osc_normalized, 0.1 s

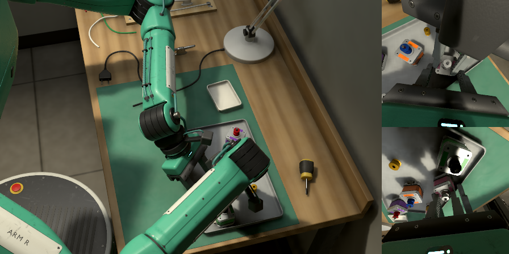R 602 -83 61, -32 29 -90, -67 -74 0, 25. L 590 -79 38, 51 -26 -82, -45 -89 0, 57. Base. Camera 568 -699 1087, -1 60 -80, 100 4 1

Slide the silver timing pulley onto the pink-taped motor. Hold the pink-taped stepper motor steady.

[0.000, 0.000, 0.000, 0.000, 0.000, 0.000, 0.54, 0.000, 0.000, 0.000, 0.000, 0.000, 0.000, -0.04, 0.000, 0.000, 0.000]
